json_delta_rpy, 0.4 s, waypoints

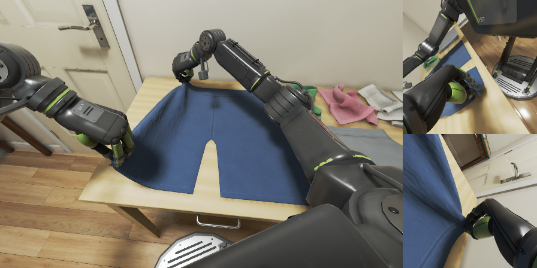R 698 -173 855, 40 -15 -90, 43 90 4, 2, tips 15 36 125, 22 54 126, 4 53 127, -13 47 121, -27 49 110. L 341 81 928, -4 3 -100, 44 90 0, 0, tips 16 -41 124, 28 -51 124, 4 -51 126, -13 -47 121, -27 -49 110. Base. Head -20 50. Camera 95 -26 1246, 60 -22 -77, -34 -94 0

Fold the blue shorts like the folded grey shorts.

{"right": {"position": {"x": -4.2, "y": -8.7, "z": 12.9}, "rotation": {"roll": 2.8, "pitch": -1.2, "yaw": 0.6}, "grip": 0.00, "thumb": {"thumb_x": 1.7, "thumb_y": 22.9, "thumb_z": -9.0}, "index": {"index_x": -1.5, "index_y": -11.5, "index_z": -4.5}, "middle": {"middle_x": 0.8, "middle_y": -9.0, "middle_z": -4.0}, "ring": {"ring_x": 0.0, "ring_y": 0.3, "ring_z": 0.4}, "little": {"little_x": 0.1, "little_y": 0.0, "little_z": 0.0}}, "left": {"position": {"x": -16.5, "y": -34.8, "z": 34.8}, "rotation": {"roll": 2.8, "pitch": 0.4, "yaw": 0.0}, "thumb": {"thumb_x": 3.7, "thumb_y": -33.0, "thumb_z": -18.3}, "index": {"index_x": -8.3, "index_y": 14.5, "index_z": -7.2}, "middle": {"middle_x": 0.4, "middle_y": 10.4, "middle_z": -5.6}, "ring": {"ring_x": 0.0, "ring_y": 0.2, "ring_z": -0.1}, "little": {"little_x": 0.1, "little_y": 0.0, "little_z": 0.0}}, "base": {"forward": -0.1, "left": 0.0, "turn_left": 0.0}}
